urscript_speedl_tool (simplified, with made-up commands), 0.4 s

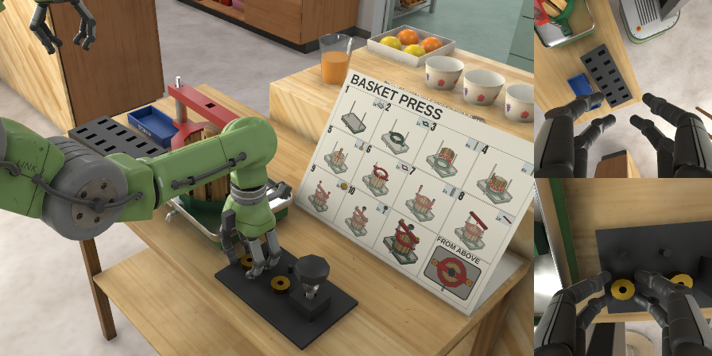R -28 703 727, 0 100 0, 65 0 -76, 32, tips 18 -24 147, 18 24 147, -18 24 146, -18 -24 147. L -413 439 1098, 0 100 0, -95 0 -32, 53, tips 18 34 147, 18 -34 147, -18 -18 147, -18 19 147. Base. Camera 728, 0 58 81, 100 -1 0

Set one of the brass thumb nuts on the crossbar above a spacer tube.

right: speedl(in_tool([-0.001, -0.001, 0.002, 0.00, 0.00, 0.00]), a=5)
right: rq_move(233)
right: set_thumb([0.000, 0.028, 0.000])
right: set_index([0.000, -0.027, 0.000])
right: set_middle([0.000, -0.028, 0.000])
right: set_ring([0.000, 0.028, -0.001])
left: speedl(in_tool([0.000, 0.000, 0.000, 0.00, 0.00, 0.00]), a=5)
left: rq_move(148)
left: set_thumb([0.000, 0.000, 0.000])
left: set_index([0.000, 0.000, 0.000])
left: set_middle([0.000, 0.000, 0.000])
left: set_ring([0.000, 0.000, 0.000])
set_base([0.000, 0.000, 0.000])
